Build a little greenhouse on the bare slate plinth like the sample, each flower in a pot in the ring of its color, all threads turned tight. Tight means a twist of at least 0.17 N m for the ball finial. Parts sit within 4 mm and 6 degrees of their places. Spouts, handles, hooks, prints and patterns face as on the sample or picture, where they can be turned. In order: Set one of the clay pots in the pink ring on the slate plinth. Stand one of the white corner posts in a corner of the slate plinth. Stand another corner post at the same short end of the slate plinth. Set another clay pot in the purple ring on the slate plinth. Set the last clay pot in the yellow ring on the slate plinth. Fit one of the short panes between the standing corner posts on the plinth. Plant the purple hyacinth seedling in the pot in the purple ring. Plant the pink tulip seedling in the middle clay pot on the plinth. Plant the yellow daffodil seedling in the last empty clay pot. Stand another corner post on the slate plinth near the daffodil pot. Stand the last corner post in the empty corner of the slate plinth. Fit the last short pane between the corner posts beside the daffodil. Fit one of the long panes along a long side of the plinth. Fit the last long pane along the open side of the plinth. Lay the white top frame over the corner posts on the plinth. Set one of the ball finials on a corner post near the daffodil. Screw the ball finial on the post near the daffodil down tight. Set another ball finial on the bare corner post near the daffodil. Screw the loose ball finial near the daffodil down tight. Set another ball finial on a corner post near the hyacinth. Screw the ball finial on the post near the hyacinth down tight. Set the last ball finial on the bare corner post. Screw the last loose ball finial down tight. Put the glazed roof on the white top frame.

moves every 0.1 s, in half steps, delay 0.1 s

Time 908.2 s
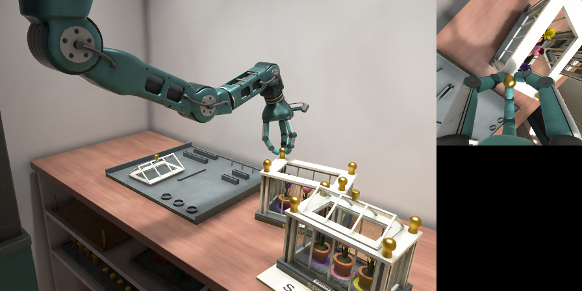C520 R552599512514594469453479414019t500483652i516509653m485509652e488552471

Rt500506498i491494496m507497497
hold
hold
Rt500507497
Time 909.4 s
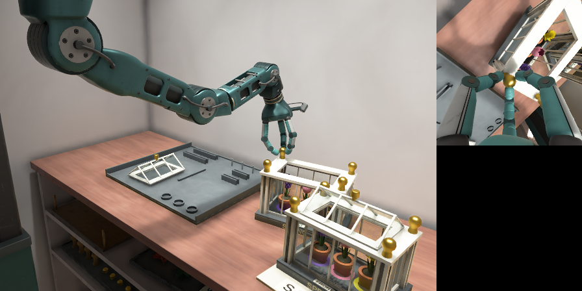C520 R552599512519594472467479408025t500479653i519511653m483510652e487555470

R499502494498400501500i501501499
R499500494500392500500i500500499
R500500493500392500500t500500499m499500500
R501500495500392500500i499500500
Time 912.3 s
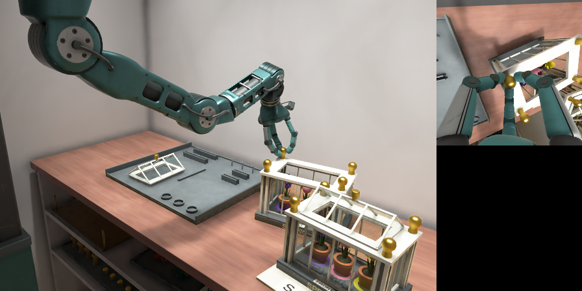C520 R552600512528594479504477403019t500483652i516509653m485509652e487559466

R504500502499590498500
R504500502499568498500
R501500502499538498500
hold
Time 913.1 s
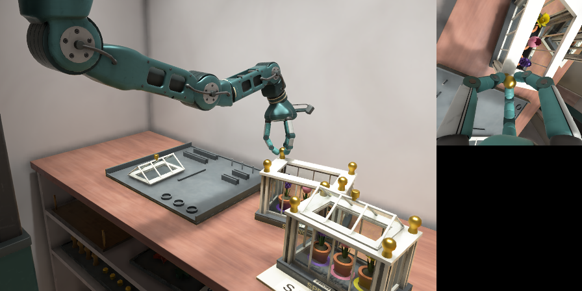C520 R552600512509594466440478423019t500483652i516509653m485509652e489547473

R498500501500494500500t500502499i497498499m503498499
R498500501500486500500t500499500i501500500m499500500
R497500499500474500500t500499500m499501500
R497500499500462500500t500498500i501501500m498501500
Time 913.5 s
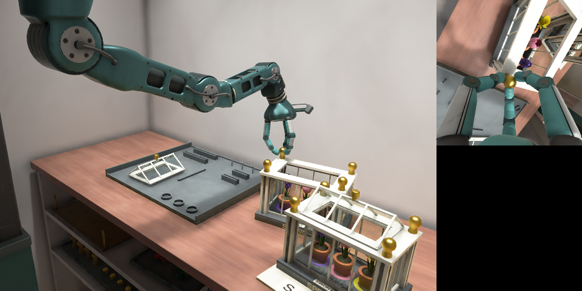C520 R552600512511594466443478421021t500482652i517510653m484509653e488548473

R499502498500450500500t500498500i501501500m498501500
R498500497500438500500t500498500i501501499m498501500
R497500495498420501500
R496500493498402501500
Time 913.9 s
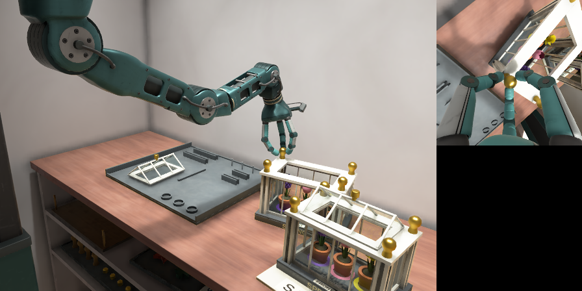C520 R552600512522594472474478406025t500480652i519511653m482510653e487556469

R499500494501392502500m499501500
R500500493501390502500t500499500
R501500495500392500500
R502500496500392500500
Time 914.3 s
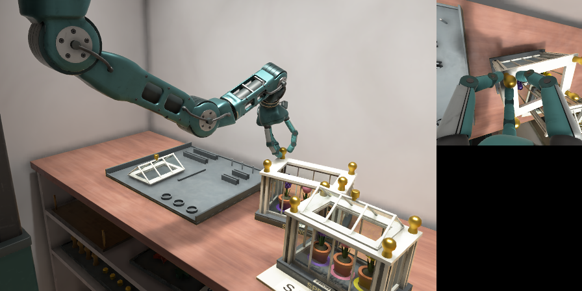C520 R552600512535594494544478413027t500479652i519511653m481511653e489561462

R504498495500392500500
R504498495499394503500
R503500498499408503500
R502498499500428500500
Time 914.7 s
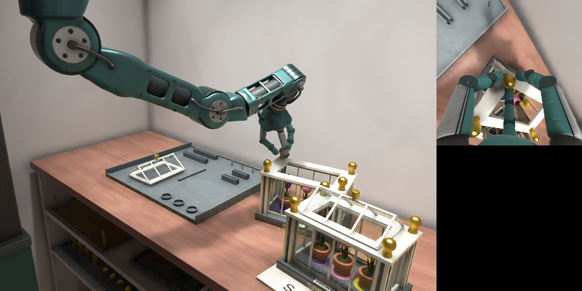C520 R552600511529594520592478469028t500478652i519511652m481511653e496552460

R500498500500458500500
Rt500499500
R500500500500498500500
hold
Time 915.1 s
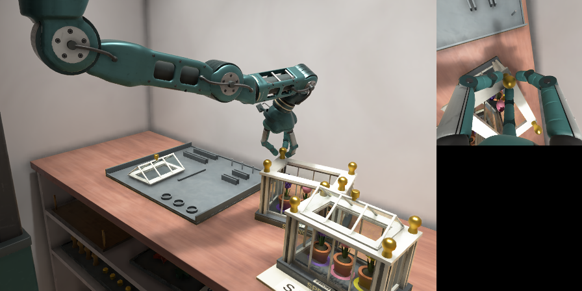C520 R552599511520594528598478502028t500478652i519511652m481511653e501538461

Rt500501500i498499500m502499500
R500500500500504500500t500504500i496497500m504497500
R498500501500506500500
R498500501500510500500t500504500i495497500m505497500
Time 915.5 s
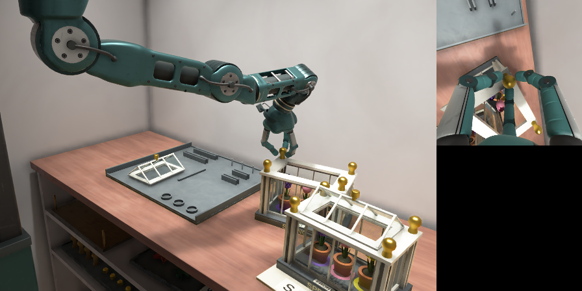C520 R552600511521594528598478501025t500479652i518510653m482510653e501539461

R498500501500514500500t500504501i499500500m501500500
R498502501500526500500t500501500i498499499m503498499
R498502501500540500500t500504498i493496496m507496496
R499502503500552500500t500506496i489493494m512493494
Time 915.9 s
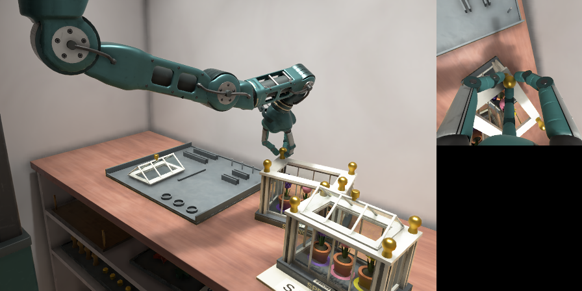C520 R552600511524594526597478490021t500482653i517510653m483510653e499545461

R499500503500560500500t500505497i491495495m509495495
R498500504500578500500i492495496
R498500504500596500500m508496496
R499498505500606500500
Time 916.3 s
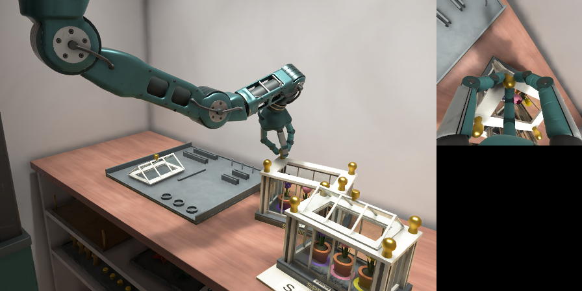C520 R552600512533594512583478449019t500482652i516509652m485509652e494555460

R500498504502608499500
R500500504502608499500
R502500503502608499500t500506498i491495496m509495496
R502500503500606500500
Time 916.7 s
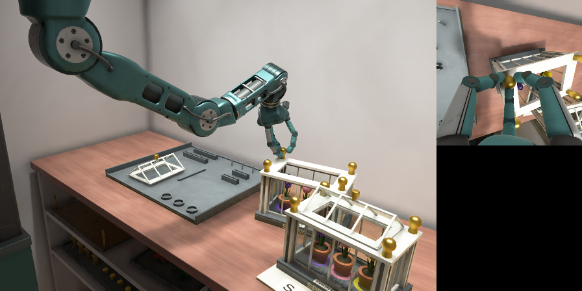C520 R552600512532594486524478405019t500482652i516509652m485509652e488560464

R504500502500606500500t500506497m510494495
R504500502502592499500t500507497i490494495
R503498501502572499500m511494495
R502498499502542499500
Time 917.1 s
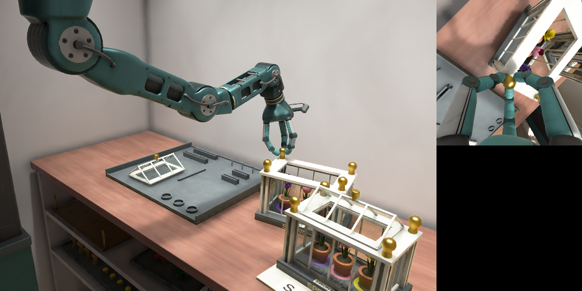C520 R552600512515594468454478414019t500482652i515509652m485509652e488552471

hold
R500498500
hold
hold
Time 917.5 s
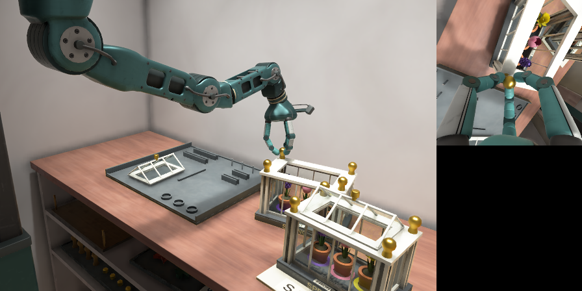C520 R552600512509594467439479423019t500482652i515509652m485509653e488548473

hold
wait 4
R499498498500494500500t500504498i494497497m506496497
R499498498500486500500t500501500i499500500m501500500
R499498498500474500500t500499500i501500500m499500500
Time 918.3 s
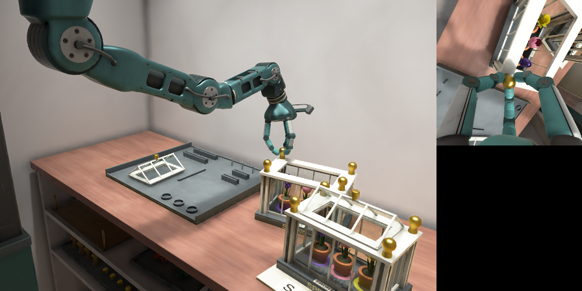C520 R552600512510594467442479422019t500482652i516509652m485509653e488549472

R499498498500462500500t500498500i501501500m499501500
R496498498500450500500t500498500i502501500m498501500
R496500498500438500500t500498500i502501500
R497502495498420501500
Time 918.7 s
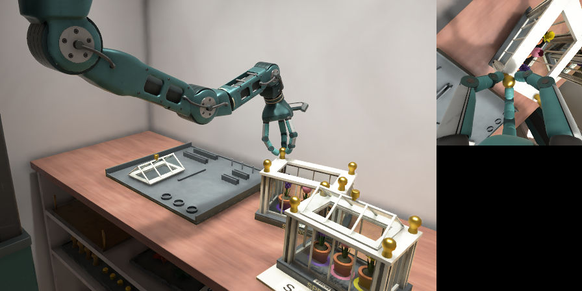C520 R552599512520594472468479408024t500479652i517510653m482510653e487555470

R497502495498402501500
R497500495500392500500i501501500m498501500
R500498496500390500500
R501500495500390500500m499501499
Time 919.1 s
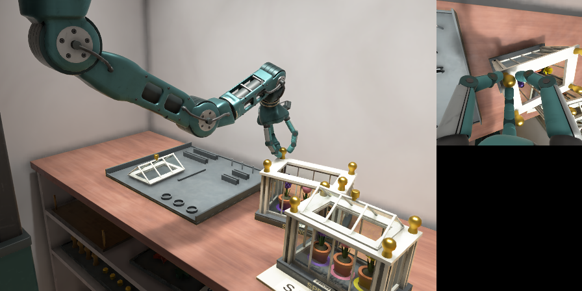C520 R552599511534594491535478409027t500478652i519511653m481511653e488561463

R502500496498390501500t500499500
R502500496498392501500
R502498496500394500500
R502500496500408500500
